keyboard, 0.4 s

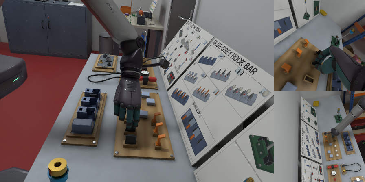R 23 384 516, 0 100 0, 2 0 -100, 5, tips 15 35 124, 24 55 126, 7 57 125, -10 40 65, -22 39 59. Camera 424, 5 47 88, 99 -10 0

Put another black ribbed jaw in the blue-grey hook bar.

> a2 r30 w2 j1 x5 thumb 0 1 -1 index -1 -1 0 middle 0 -1 -1 ring 0 0 -2 little 0 1 -2
